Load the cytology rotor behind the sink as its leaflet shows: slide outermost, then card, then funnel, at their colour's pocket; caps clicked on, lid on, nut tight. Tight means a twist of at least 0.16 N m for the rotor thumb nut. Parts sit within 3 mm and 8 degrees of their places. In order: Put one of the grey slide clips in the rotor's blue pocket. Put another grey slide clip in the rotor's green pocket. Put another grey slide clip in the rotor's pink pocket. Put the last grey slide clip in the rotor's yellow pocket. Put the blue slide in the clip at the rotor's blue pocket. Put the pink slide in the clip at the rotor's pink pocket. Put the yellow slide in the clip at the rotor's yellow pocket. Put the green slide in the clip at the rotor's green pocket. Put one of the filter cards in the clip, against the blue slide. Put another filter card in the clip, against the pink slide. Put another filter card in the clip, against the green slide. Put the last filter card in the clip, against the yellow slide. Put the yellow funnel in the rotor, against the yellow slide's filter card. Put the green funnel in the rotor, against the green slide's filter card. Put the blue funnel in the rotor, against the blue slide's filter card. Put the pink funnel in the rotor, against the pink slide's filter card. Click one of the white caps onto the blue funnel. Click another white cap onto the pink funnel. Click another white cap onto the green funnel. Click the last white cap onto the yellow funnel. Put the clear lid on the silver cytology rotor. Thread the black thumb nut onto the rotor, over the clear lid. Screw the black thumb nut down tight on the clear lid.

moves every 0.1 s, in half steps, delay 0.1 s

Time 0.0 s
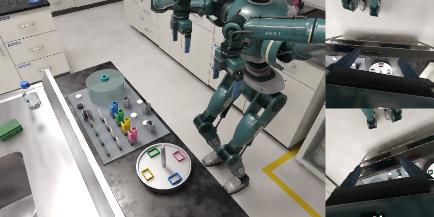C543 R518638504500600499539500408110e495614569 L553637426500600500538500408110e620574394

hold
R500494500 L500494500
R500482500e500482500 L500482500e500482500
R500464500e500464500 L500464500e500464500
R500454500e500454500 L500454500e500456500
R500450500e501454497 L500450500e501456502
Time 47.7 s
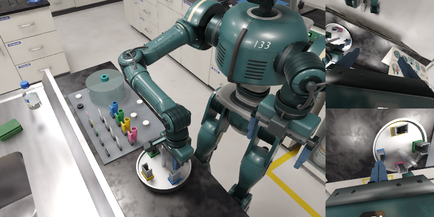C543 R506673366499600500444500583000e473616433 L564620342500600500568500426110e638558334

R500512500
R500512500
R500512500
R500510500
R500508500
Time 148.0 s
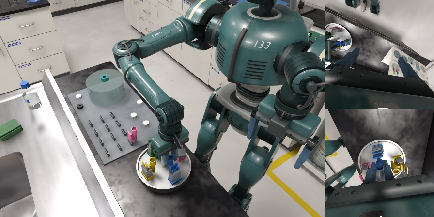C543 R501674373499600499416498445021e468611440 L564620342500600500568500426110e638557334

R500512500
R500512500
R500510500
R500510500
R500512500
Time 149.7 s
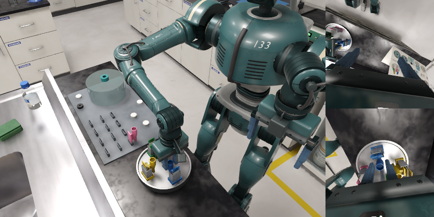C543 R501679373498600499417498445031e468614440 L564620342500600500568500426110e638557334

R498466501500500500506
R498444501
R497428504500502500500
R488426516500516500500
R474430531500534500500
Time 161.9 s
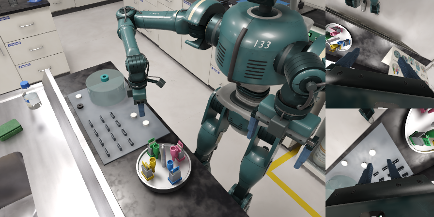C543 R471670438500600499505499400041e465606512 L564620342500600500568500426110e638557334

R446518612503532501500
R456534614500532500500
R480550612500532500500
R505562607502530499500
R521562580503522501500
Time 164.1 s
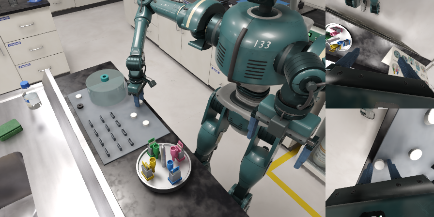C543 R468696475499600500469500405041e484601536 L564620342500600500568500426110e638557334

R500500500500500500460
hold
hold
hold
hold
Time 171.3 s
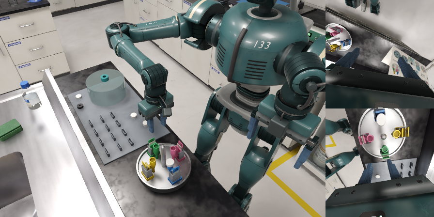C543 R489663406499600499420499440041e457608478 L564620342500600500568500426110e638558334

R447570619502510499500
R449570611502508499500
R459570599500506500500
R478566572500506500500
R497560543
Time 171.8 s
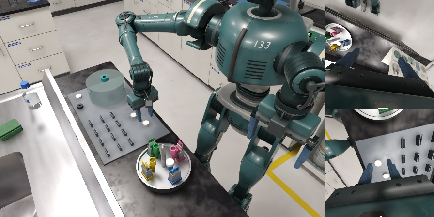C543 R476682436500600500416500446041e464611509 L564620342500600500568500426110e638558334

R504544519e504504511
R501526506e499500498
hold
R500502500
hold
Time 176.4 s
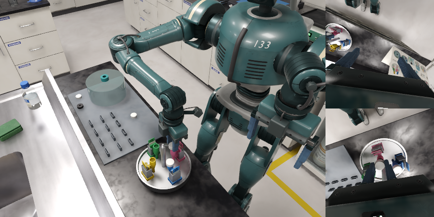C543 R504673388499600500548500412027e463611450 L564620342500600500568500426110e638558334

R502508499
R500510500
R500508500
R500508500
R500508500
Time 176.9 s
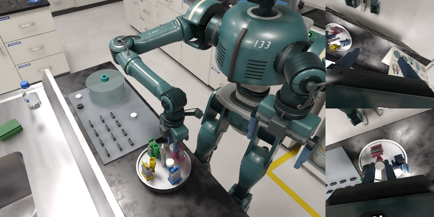C543 R505675388499600499548499412027e463612450 L564620342500600500568500426110e638558334

R500508500
R500510500
R500510500
hold
hold
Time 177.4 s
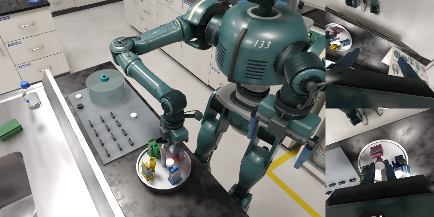C543 R505677388499600499548500412027e463613450 L564620342500600500568500426110e638557334

R500500500
hold
hold
hold
R499500498500500500514
R499500498500500500510
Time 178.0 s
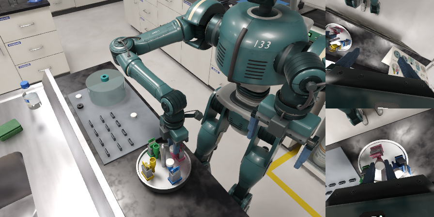C543 R505677388499600499548500412029e463613450 L564620342500600500568500426110e638558334

R500500500
hold
hold
R500492500
R500476500500500500504
R495464507500502500500
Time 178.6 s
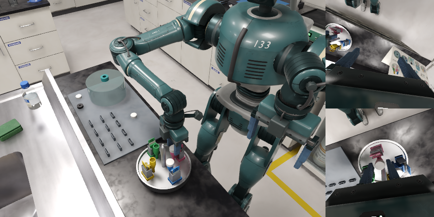C543 R505675388499600499548500412037e463611450 L564620342500600500568500426110e638557334

R488460520500504500500
R472470541500512500500
R454488569502520499500
R439498589502526499500
R433500601500530500500
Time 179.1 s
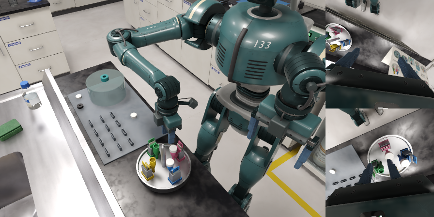C543 R497668400499600499537500407041e458608468 L564620342500600500568500426110e638558334

R430502605500530500500
R428506609502530499500
R428520609502530499500
R429538606502532499500
R431554602502530499500
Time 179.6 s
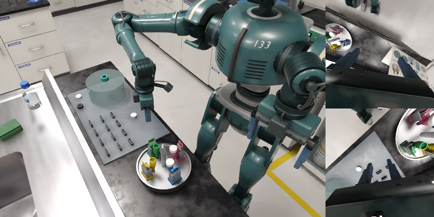C543 R477671429500600499509499400041e463607506 L564620342500600500568500426110e638558334

R434564599502528499500
R445566586502524499500
R462562560500518500500
R477548533501510502500
R491528512501504502500
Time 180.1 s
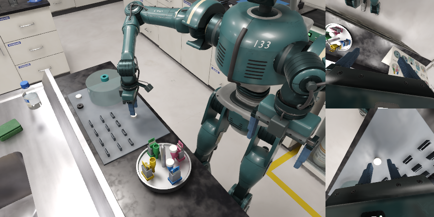C543 R463688452501600500486500401041e471607522 L564620342500600500568500426110e638558334

R498512501
hold
R500502500
R500500500
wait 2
R502506499
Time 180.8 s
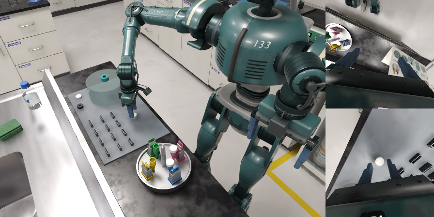C543 R462691453500600500486500401041e471608521 L564620342500600500568500426110e638557334

R502512499
R502518499498500501500
R500520500
R500518500
R500512500
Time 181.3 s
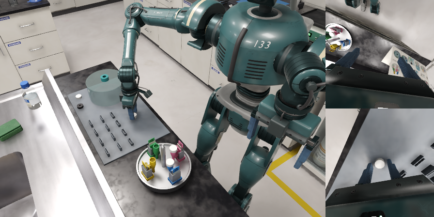C543 R462695452499600499486499401041e470609520 L564620342500600500568500426110e638557334

Re497496495
hold
hold
R500502500500500500460
hold
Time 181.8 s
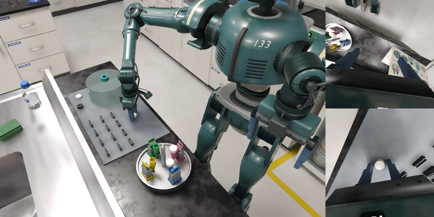C543 R462696452499600499486499401040e470608520 L564620342500600500568500426110e638557334

R500500500
hold
hold
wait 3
R503482494500502500500
R508462482500506500500
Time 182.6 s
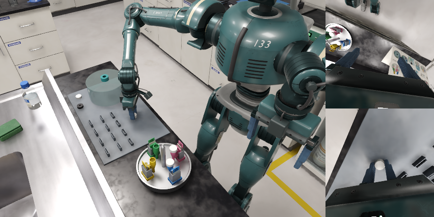C543 R462696452499600500486499401027e470608520 L564620342500600500568500426110e638557334

R518440458501516502500
R530426431502524499500
R540418407502532499500
R546420394500538500500e455494403
R551430387500540500500e456490385
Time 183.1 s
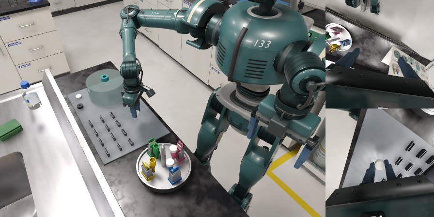C543 R470677435499600500464499407027e462607505 L564620342500600500568500426110e638557334

R550446385500542500500
R550472385498542501500
R551494387498540501500
R547502396497538499500
R541504409497534499500
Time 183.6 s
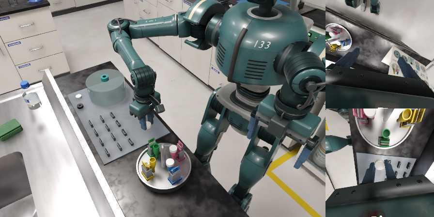C543 R484667403499600500432499427027e458609470 L564620342500600500568500426110e638557334

R527516437497522499500
R515526464498512501500
R506524485
R501516497499502498500
R500508500
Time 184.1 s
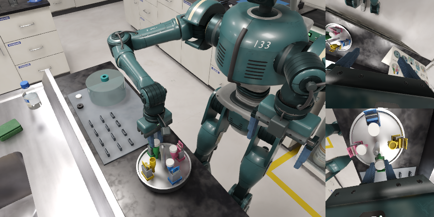C543 R490672391499600499421498438027e460612460 L564620342500600500567500426110e638558334

R498502501500500500500
hold
hold
R500500500
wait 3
R499502503
R497506504
R499510503
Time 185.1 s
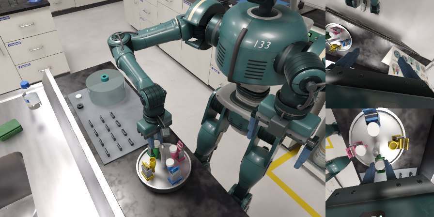C543 R489673391499600499421498438027e460613460 L564620342500600500568500426110e638558334

R501510502
R500508500
R500508500
R500508500
R500508500
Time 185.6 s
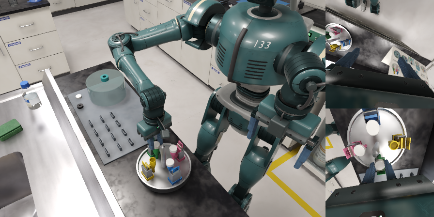C543 R489675391499600499421499438027e460614460 L564620342500600500568500426110e638558334

R500510500
R500510500
R500508500
hold
hold
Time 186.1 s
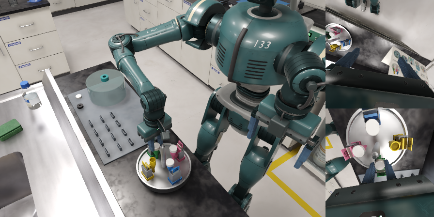C543 R489677391499600499421498438027e460614460 L564620342500600500568500426110e638558334

R500500500
hold
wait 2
R499500498500500500515
R499500498500500500510
R500500500
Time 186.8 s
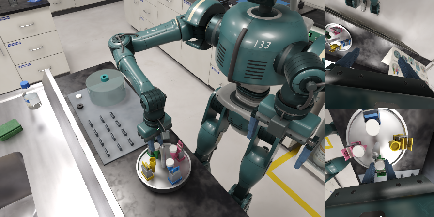C543 R489677391499600499421499438036e460614460 L564620342500600500568500426110e638558334

hold
R500496500
R500482500
R496466505500500500504
R478458519500496500500
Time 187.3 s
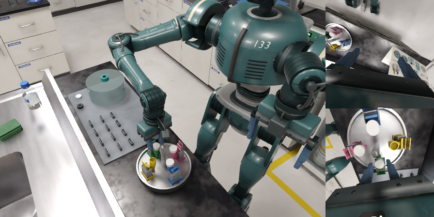C543 R489673392499600499421498438041e460613461 L564620342500600500568500426110e638558334

R458460539500490500500
R434476562502484499500
R415494577502480499500
R405500585500480500500
R404500590500478500500
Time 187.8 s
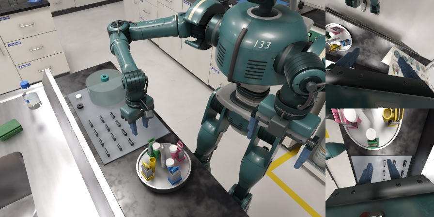C543 R470667409499600499431499427041e458608483 L564620342500600500568500426110e638558334

R404500590500478500500
R401502589500478500500
R399502590503478501500
R399500590503478501500e521484562
R401500589500478500500
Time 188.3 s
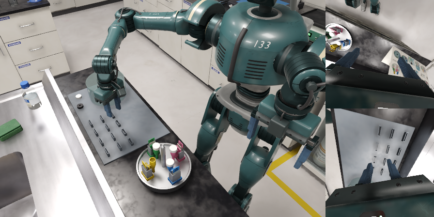C543 R442667434500600500448500415041e463605506 L564620342500600500568500426110e638558334

R401500589500476500500
R402500591500476500500
R401500589501478502500
R401502589501478502500
R404504587500478500500
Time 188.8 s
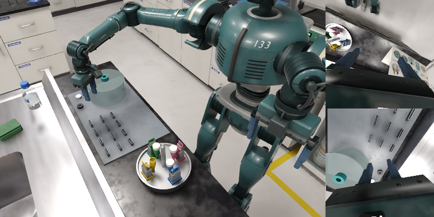C543 R415667460500600500467500406041e466605514 L564620342500600500568500426110e638558334

R413506578500480500500
R428506563501482502500
R453504540501488502500
R477500517
R492500502501498502500
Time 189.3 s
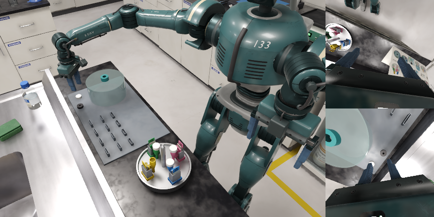C543 R399668475501600499480500402041e464606510 L564620342500600500568500426110e638558334

R497500499
hold
hold
B500499500
B499494500
B497486500
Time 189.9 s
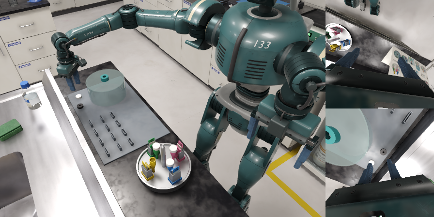C543 R398668475500600500480500402041e464606511 L563620342500600500568500426110e637558335

B495479500
B495474500
B495474500
B496478500
B497484500
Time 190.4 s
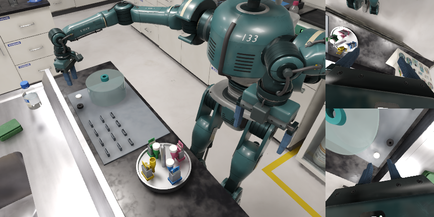C543 R391669487500600500480500402041e457606522 L556620354500600500567500426110e631557346

hold
hold
hold
hold
hold
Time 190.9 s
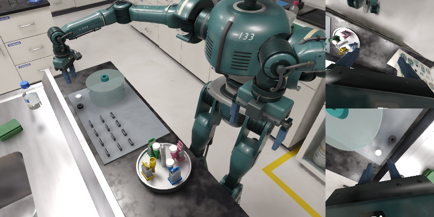C543 R391668488500600500480500402041e456606523 L556620355500600500568500426110e630558347

hold
hold
hold
R501506502500502500500
R501514502500506500500
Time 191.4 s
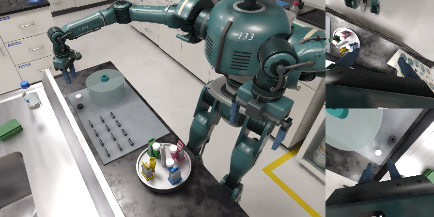C543 R390669488500600500479500402041e456606524 L556620355500600500568500426110e630558348

R504532503500514500500
R506548503500518500500
R506560503500512500500
R504564503500506500500
R501560502
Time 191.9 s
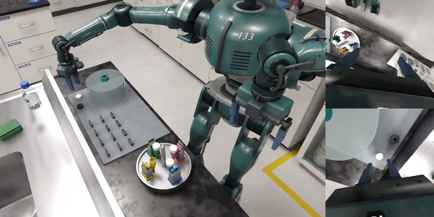C543 R392682489500600500469500405041e456610523 L556620355500600500568500426110e630558348

R500554500
R500538500
R502520499
R500506500
hold
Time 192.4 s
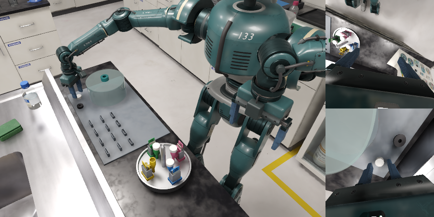C543 R392691489500600500469500405041e456613521 L555620355500600500568500426110e630558348

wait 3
R498504501
R498510501501500502500
R500518500
R500520500
R500516500
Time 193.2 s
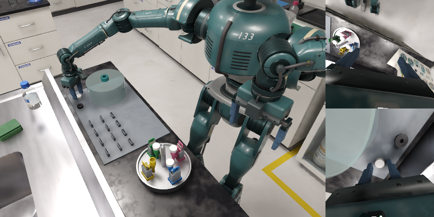C543 R391694489499600500469500405041e456614520 L556620355500600500568500426110e630558348

R500510500
hold
hold
R500500500500502500460
hold
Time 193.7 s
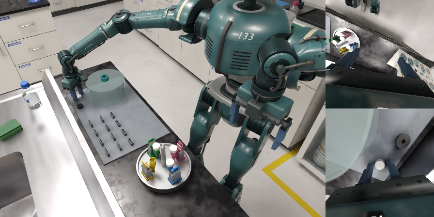C543 R391695489499600500468500405039e455615519 L556620355500600500568500426110e630558348

R500500500500500500500
hold
hold
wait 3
R500482500
R500460500
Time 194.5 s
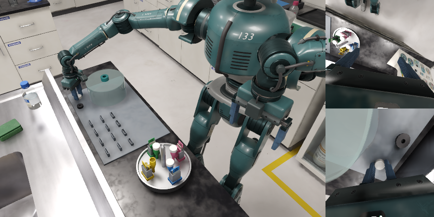C543 R391695489499600501468500405027e456614520 L555620355500600500568500426110e630558348

R498436501
R499420498
R508412489500496500500
R520416478500492500500
R542438452500486500500
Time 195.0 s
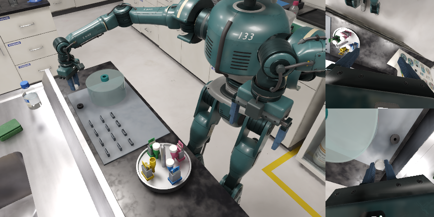C543 R393675487498600500470500405027e457607526 L555620355500600500568500426110e630558348

R561462429502482499500
R575482413501476497500
R583496401499474498500e492496486
R588502399499472498500e490500478
R586500400500472500500e485500469
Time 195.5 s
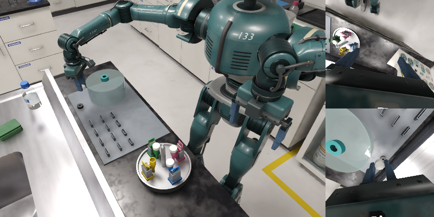C543 R411668465498600500490500400027e456606524 L555620355500600500568500426110e630557347

R587502401500472500500
R584498401499474498500
R586500400499474498500
R584502401500472500500
R586500400500472500500
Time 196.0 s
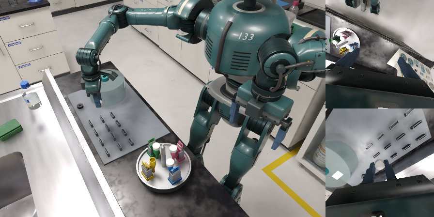C543 R435668437498600500516500401027e451608508 L555620355500600500568500426110e630558348

R585500402500472500500
R585500402500472500500
R584500401499474498500
R583500401499474498500e507502393
R584500401500472500500
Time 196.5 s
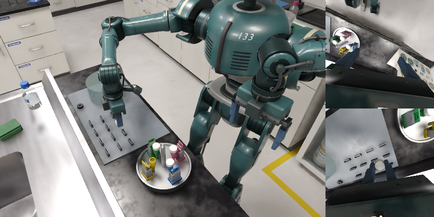C543 R459668410499600500542501409027e450610481 L555620355500600500568500426110e630558348

R586500400498472501500
R583500403498474501500
R579500408500476500500
R569502418500478500500
R549512443497484499500
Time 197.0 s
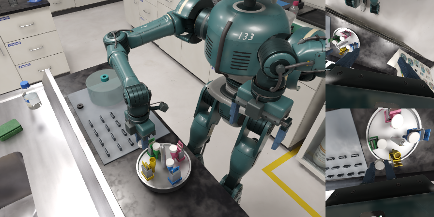C543 R482668383498600501563502422027e460611452 L556620355500600500568500426110e630558348

R528520468497490499500
R511520487
R503516496
R500510500
hold
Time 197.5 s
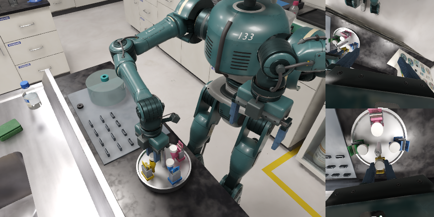C543 R487673377498600500568501427027e463613447 L555620355500600500568500426110e630558348

hold
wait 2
R497500499
R495502498
R495504498
R497508499
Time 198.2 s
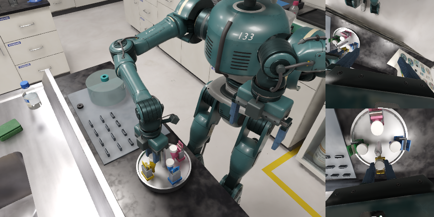C543 R486673376498600500568501426027e463613447 L556620355500600500568500426110e630558348

R497510499
R500510500
R500508500
R500506500
R500508500
